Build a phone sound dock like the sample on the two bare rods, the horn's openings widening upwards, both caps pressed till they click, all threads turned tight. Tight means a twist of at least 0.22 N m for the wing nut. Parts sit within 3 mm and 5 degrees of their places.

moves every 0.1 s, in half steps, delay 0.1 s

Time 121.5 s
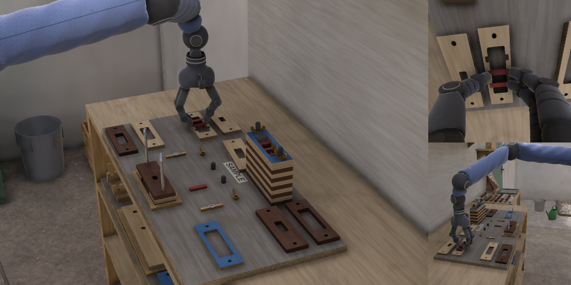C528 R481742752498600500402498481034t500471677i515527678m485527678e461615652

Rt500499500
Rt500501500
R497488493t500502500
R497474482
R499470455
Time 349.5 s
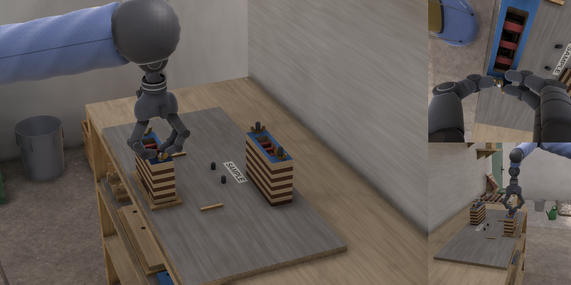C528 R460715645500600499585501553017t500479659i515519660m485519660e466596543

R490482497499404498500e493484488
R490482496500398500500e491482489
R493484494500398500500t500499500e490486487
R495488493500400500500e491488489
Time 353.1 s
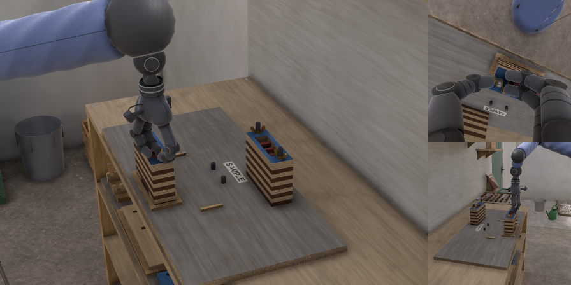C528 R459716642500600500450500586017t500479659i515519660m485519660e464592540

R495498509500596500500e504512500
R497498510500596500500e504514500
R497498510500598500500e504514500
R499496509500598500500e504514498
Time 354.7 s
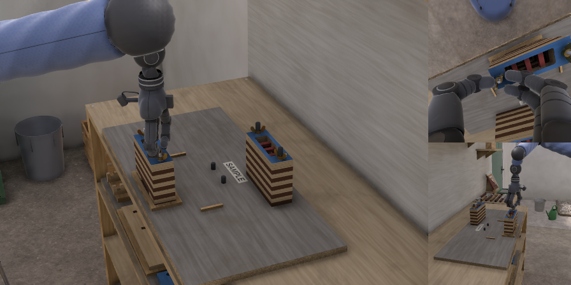C528 R458711643500600500494500600016t500480658i515519660m485519660e464591540

R498496494498402501500e496498491
R500498494498404501500
R500498496499404498500e494494491
R502496495499402498500
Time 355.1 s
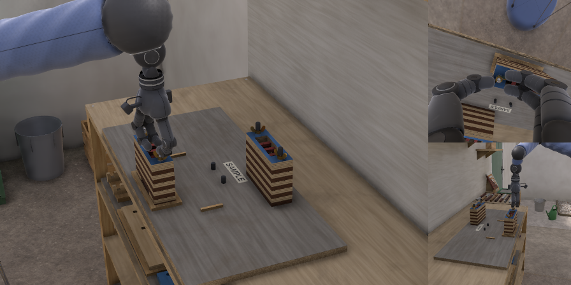C528 R459711641500600500431500572016t500480658i515519660m485519660e463589539

R503496497500402500500e494494491
R504498498500402500500
R504498498499402498500e496494495
R504498500499404498500
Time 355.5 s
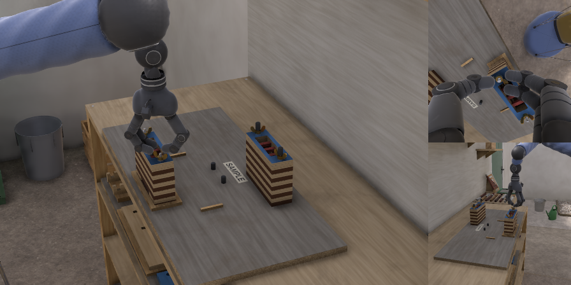C528 R460711640500600500400500509016t500480658i515519660m485519660e462588539

R505496502499404498500e497492499
R503498503500402500500
R504498505500402500500e498494501
R502506504500418500500
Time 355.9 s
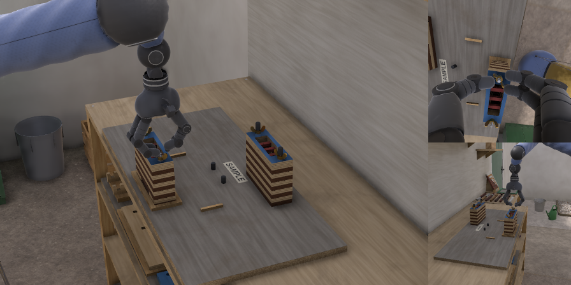C528 R462711641499600500419500442016t500480658i515519660m485519660e462586539

R501518502499454498500
R498526501
R496516502
hold
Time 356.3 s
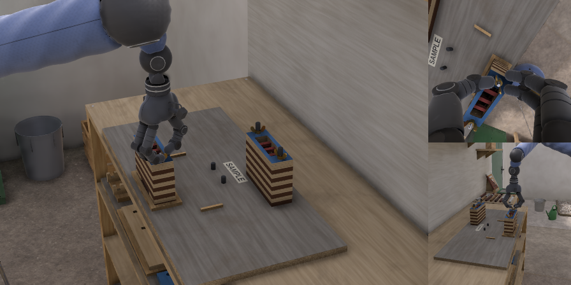C528 R462715641500600500432500427016t500480658i515519660m485519660e463588541

hold
hold
R496498500500538500500e500506494
R493500499500578500500
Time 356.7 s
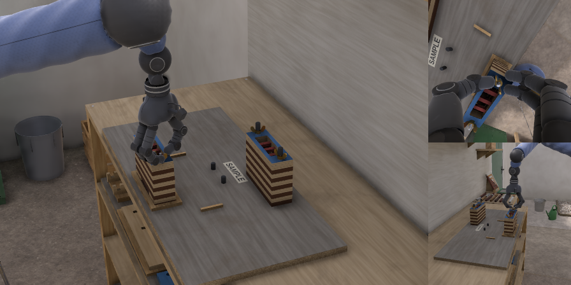C528 R462715641500600500425500434016t500480658i515519660m485519660e463588541

R491500499500596500500e502516488
R491500499500598500500e503516490
R489498500500598500500t500500501e503514490
R489498500500598500500e503514490
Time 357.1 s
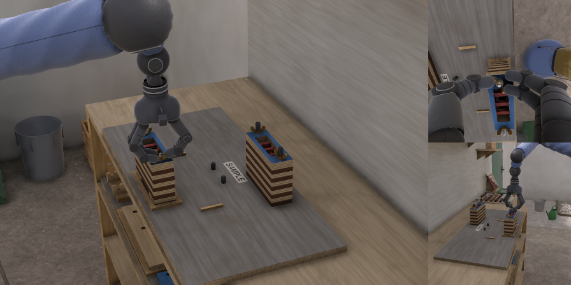C528 R460716641500600500400500498017t500479658i515519660m485519660e464590540

R490498502500598500500e502512495
R491498504500598500500t500501500e503512497
R490498506501598502500e503514497
R492498507501596502500e503514497
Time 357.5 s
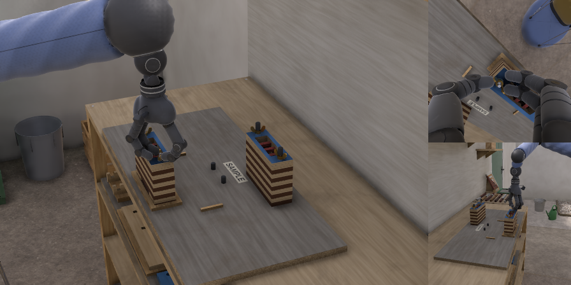C528 R459716641500600500423500564018t500479659i515519660m485519660e464592540

R494498507500596500500e504514498
R495498509500598500500e504514500
R496498510500598500500t500502499e504512500
R496498510500598500500e504512500
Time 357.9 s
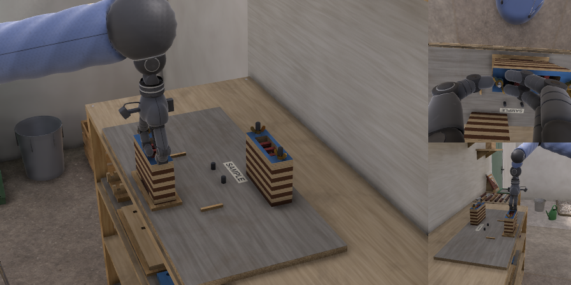C528 R459716642500600500483500598017t500479659i515519660m485519660e465593541

R497498510500598500500e504514500
R499496509500596500500e504514500
R501496508500596500500e504514498
R503498507500598500500e503514497
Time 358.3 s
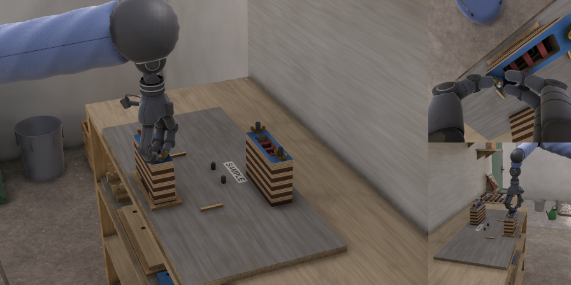C528 R459716644500600500550500586017t500479659i515519660m485519660e466596542

R503498507500600500500e503514497
R502496506500582500500e502514495
R499492503500512500500
R493486499499440498500e495490493
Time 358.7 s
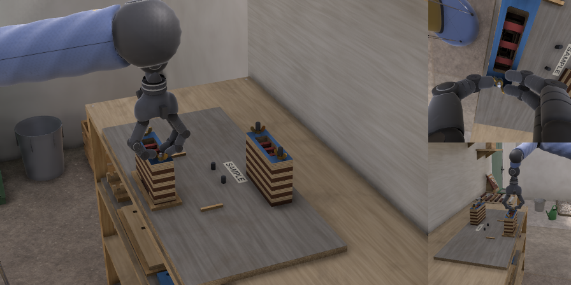C528 R460716645499600500584501554017t500479659i515519660m485519660e466597542

R490482497499404498500e493482492
R490482496499398498500e492484490
R493484494500398500500t500499500e491488484
R495486493500400500500e491488484
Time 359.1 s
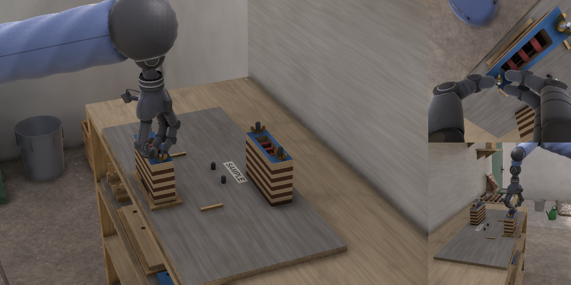C528 R459712644501600500528500596016t500481658i515519660m485519660e465593541

R497488493498402501500e494490490
R498492494497404499500e495492493
R498494496499404498500e494494490
R498496496500402500500
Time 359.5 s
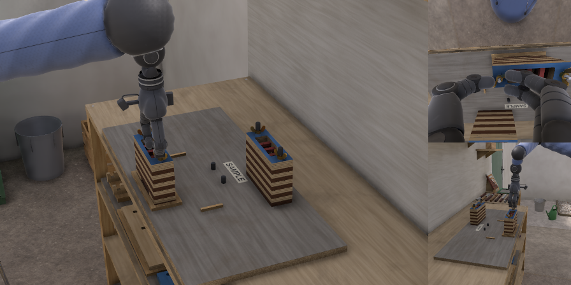C528 R459711642501600500460500591017t500480658i515519660m485519660e464590540

R500496494500402500500e494496485
R502498495499402498500
R503498497499402498500
R504498498500402500500e495496493
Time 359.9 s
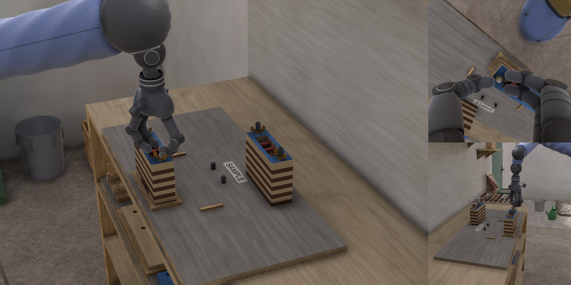C528 R459711641500600500409500543017t500480658i515519660m485519660e463589538

R504498500500404500500
R504496500499404498500
R504498500499402498500e497494499
R505498502499402498500
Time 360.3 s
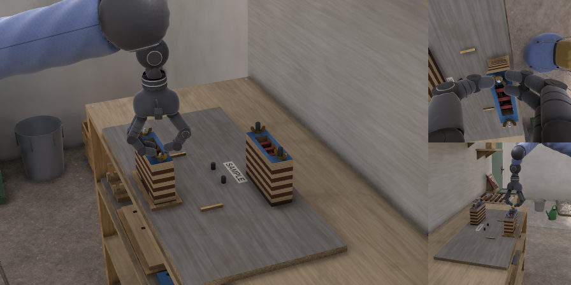C528 R461711640500600501404500474017t500480658i515519660m485519660e462587539

R504500505499402498500e499492507
R502506506500418500500
R499518503500454500500
R498524501
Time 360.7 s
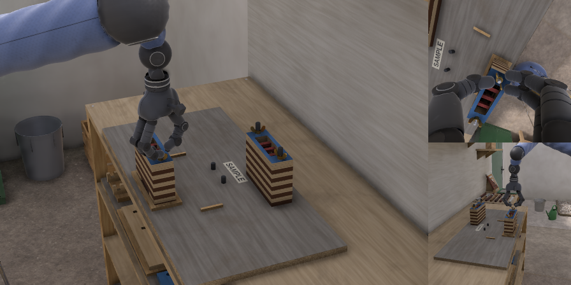C528 R462713641499600500432500427017t500480658i515519660m485519660e463587540

R498516501
hold
hold
hold
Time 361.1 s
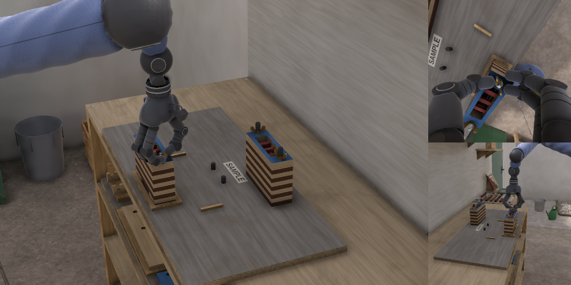C528 R462716641500600500432500426017t500480658i515519660m485519660e463588540

R494498500500538500500e500504494
R491498499500578500500
R490498497500598500500
R490500497500598500500e501516491
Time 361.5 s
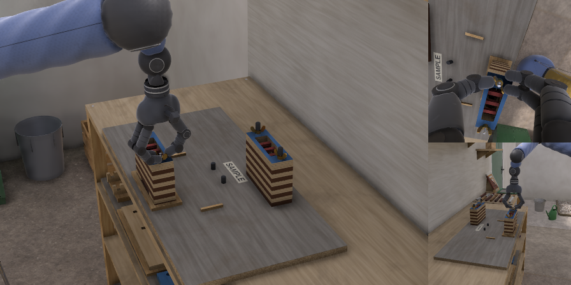C528 R461716641500600501407500463017t500479658i515519660m485519660e463590540

R491498499500598500500e501510491
R490498502500598500500e502512495
R489498505500598500500t500501500e504514494
R489498505500598500500e504514498
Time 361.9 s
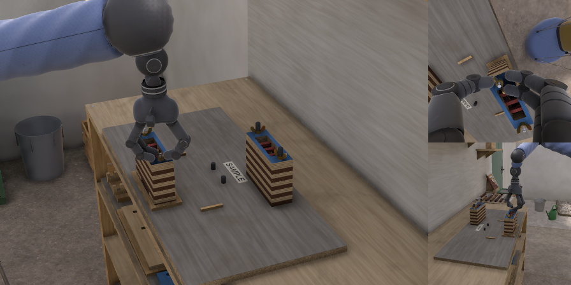C528 R460716641500600500405500533017t500479659i515519660m485519660e464591540

R491498506500598500500e504512498
R491498506501596502500e503516497
R492498507501596502500e504514498
R495498509500598500500e504512500
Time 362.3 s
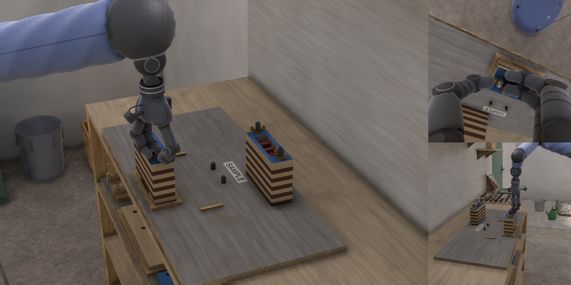C528 R459716642500600500449500586017t500479659i515519660m485519660e465593540

R495498509500598500500e503510503
R497498510500598500500t500502500e504514500
R497498510500598500500e504514500
R499498509500598500500e504514498
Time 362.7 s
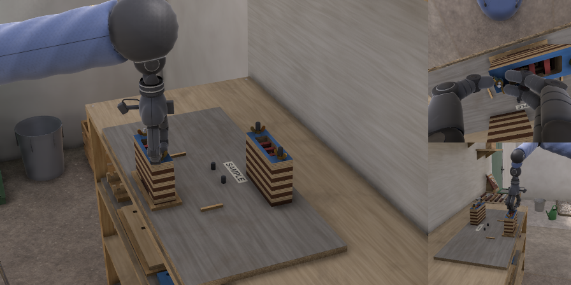C528 R458716643500600500518500598017t500480659i515519660m485519660e466595542

R501496508500598500500e504514498
R503496507500598500500e504514498
R503498507500600500500e503514497
R502498506500582500500t500501499e502512495
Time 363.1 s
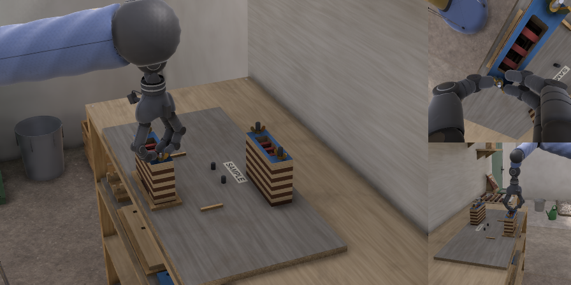C528 R459716644500600500578500562017t500480659i515519660m485519660e466597542

R499492503500512500500
R493486499499440498500
R490484497499404498500t500501499e494488490
R491482495500398500500e490482487
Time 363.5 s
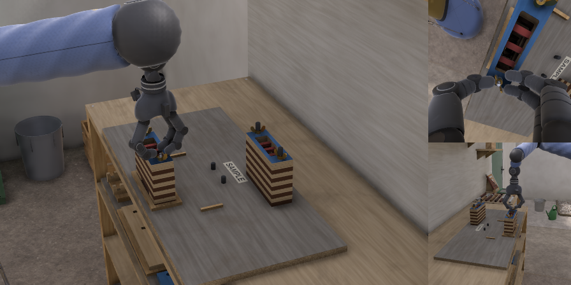C528 R459714644500600500562500579016t500480658i515519660m485519660e466596542

R493484494500398500500t500499500e490484487
R496484495500400500500e491484489
R495488493499402498500
R498492494499402498500
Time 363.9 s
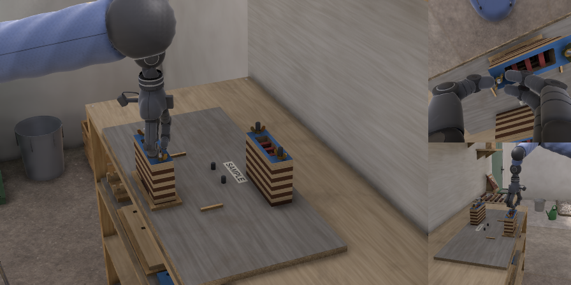C528 R458711643500600500494500600017t500480658i515519660m485519660e464592540

R498496494498402501500e495496489
R500498494498402501500
R500496496499404498500e494494491
R500496496499404498500
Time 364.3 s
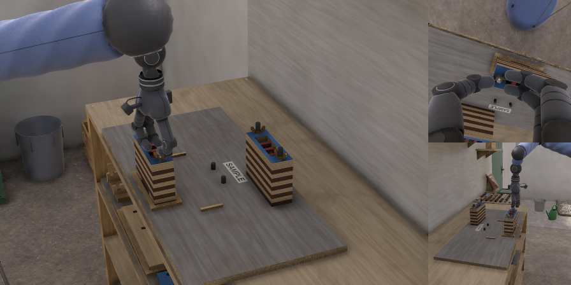C528 R459711641500600500430500572017t500479658i515519660m485519660e463591539

R503496497499402498500e495494493
R504498498500402500500
R504498500500402500500e496494495
R504498500499402498500
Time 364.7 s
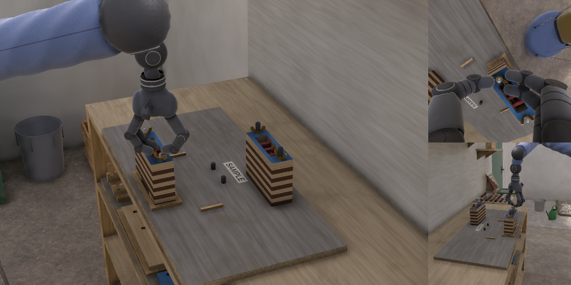C528 R460711641500600501400500509017t500479658i515519660m485519660e463589538

R504496500499402498500e497492499
R503498503500404500500
R504500505500404500500e499494503
R504506505499418498500
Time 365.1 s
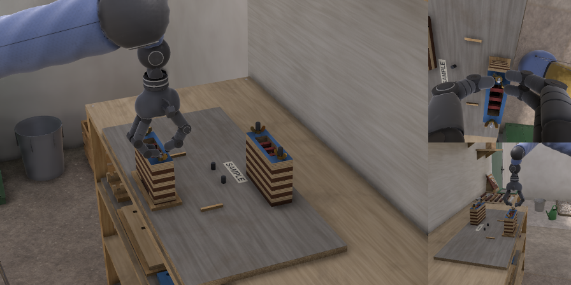C528 R462712641499600500418500442017t500479658i515519660m485519660e462587539

R501518502499454498500
R498524501500484500500
R496516502
hold
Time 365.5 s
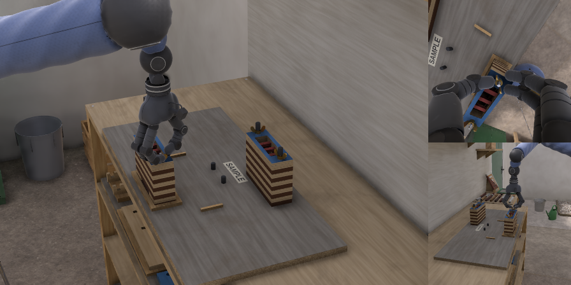C528 R462716641499600500433500426017t500479658i515519660m485519660e463589540

hold
hold
hold
R496498500500540500500
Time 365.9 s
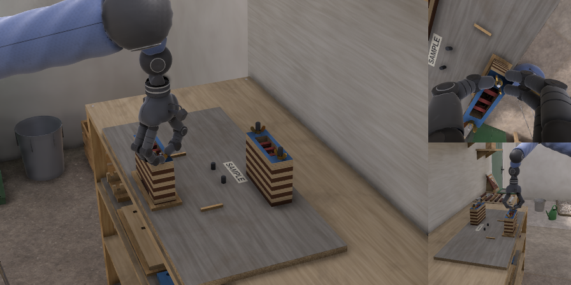C528 R462716641500600500432500426017t500479658i515519660m485519660e463589540

R492500497500580500500e500512489
R490500497500598500500
R491498499500598500500e501512491
R489498500500598500500e501514493
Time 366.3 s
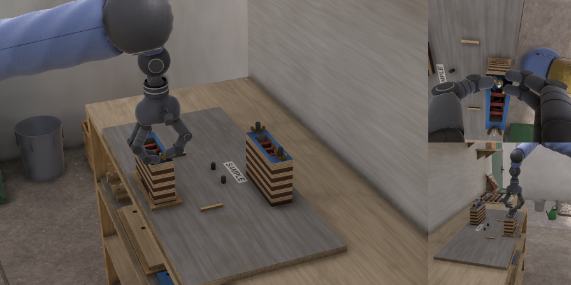C528 R461716641500600500402500480017t500479659i515519660m485519660e464591539

R490498502500598500500t500501500e501512493
R490498502500598500500e502514495
R491498504500596500500e503514497
R491498506500596500500e504514498
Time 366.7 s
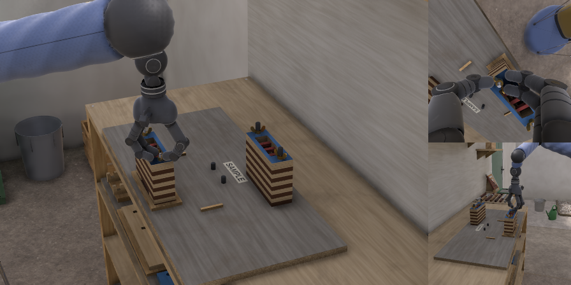C528 R459716641500600500413500549017t500479659i515519660m485519660e464592539

R492498507500598500500t500501500e504512500
R492498507501598502500e504512498
R493498509501598502500e504514498
R495498509500598500500t500502500e504514500
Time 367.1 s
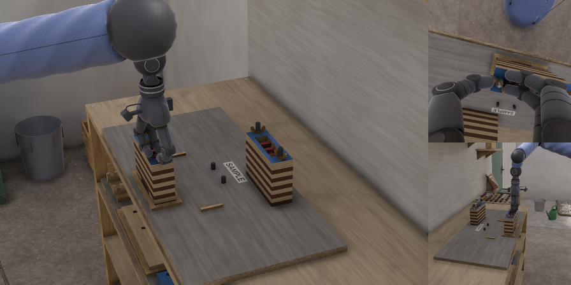C528 R459716642500600500466500594017t500479659i515519660m485519660e465594541

R497498508500598500500e504514498
R497498510500598500500
R499498509500598500500e504514498
R501498508500598500500m500499500e503510501
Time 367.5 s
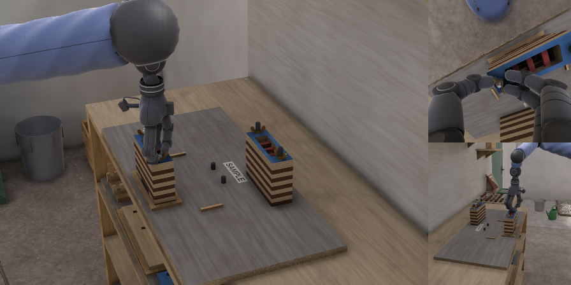C528 R459716643500600500535500594017t500480659i515519660m485519660e466596542

R503498507500598500500t500501499e503512497
R503498507500600500500e503514497
R502496506500582500500
R499492503499512498500t500502499
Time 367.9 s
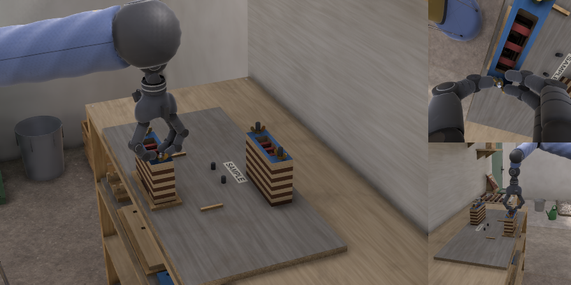C528 R460716645499600500586501551017t500479659i515519660m485519660e467598542

R493486499499440498500e496492491
R490482497500404500500e493484492
R491482495500398500500t500500499e491484489
R493484494500398500500t500499500e491488484
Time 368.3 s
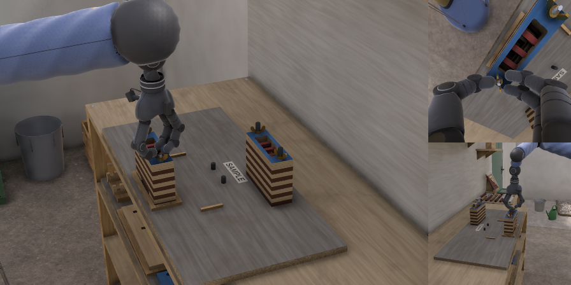C528 R459714644500600500546500589015t500481658i515519660m485519660e466595542

R496486495500400500500e493490488
R496488495499402498500t500499501e494492490
R498492494499402498500e494492490
R498494494500402500500e493494488
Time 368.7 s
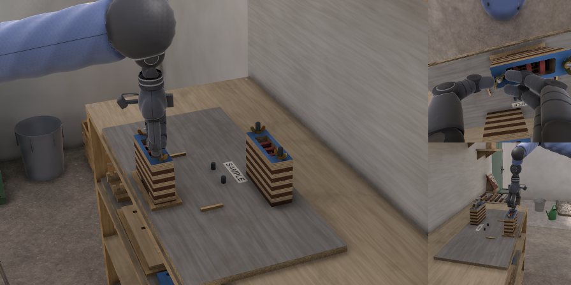C528 R459711642501600500476500597016t500480658i515519660m485519660e464592540

R500496494498404501500
R500498496499404498500
R502498495499402498500e495498489
R503498497499402498500
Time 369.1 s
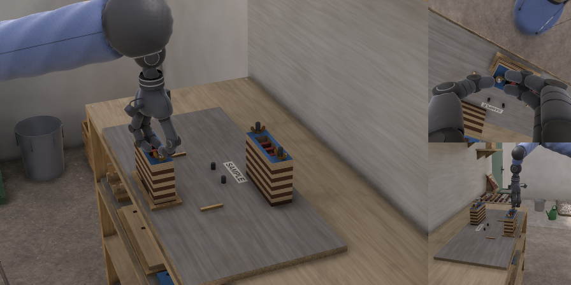C528 R459711641500600500419500558016t500480659i515519660m485519660e463591538

R504496498500402500500e494490496
R502498499500402500500
R504496500499404498500
R504498500499404498500e497496499
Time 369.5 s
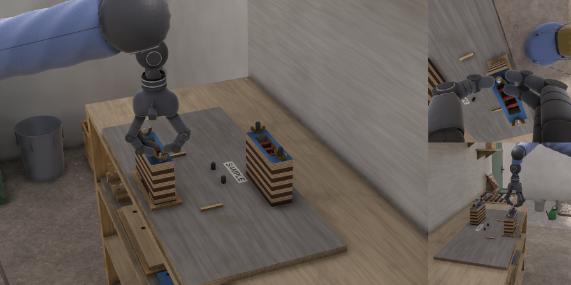C528 R460711640500600501400500491016t500480659i515519660m485519660e463589538

R505498502499402498500
R504500505500402500500e499494503
R502506506500418500500
R500518504500454500500
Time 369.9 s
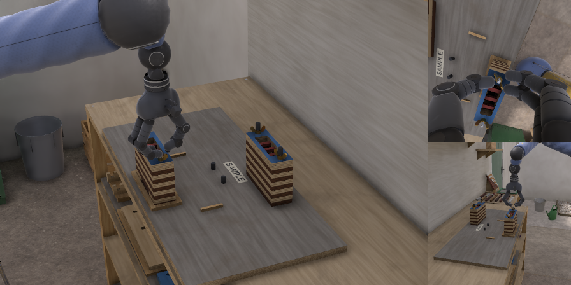C528 R462712641499600500427500431016t500480659i515519660m485519660e463587540

R498526501
R497516499
hold
R496496502
